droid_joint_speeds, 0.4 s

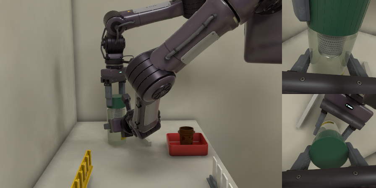R joints 90 -5 -115 36 -75 20 -46, 621 -46 160, 0 0 -100, 2 100 0, 69. L joints 48 20 -100 67 28 -13 -114, 624 -49 67, 79 -54 -28, -57 -82 0, 68. Torso joints 808. Base. Camera -86 1004 414, 49 -85 -18, -87 -49 -1

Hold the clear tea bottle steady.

[0.00, 0.05, 0.09, 0.08, -0.02, -0.10, 2.04, 0.46, 0.01, 0.01, 0.00, 0.02, -0.01, -0.01, 0.00, 0.47, -0.005, 0.000, 0.000, 0.000]
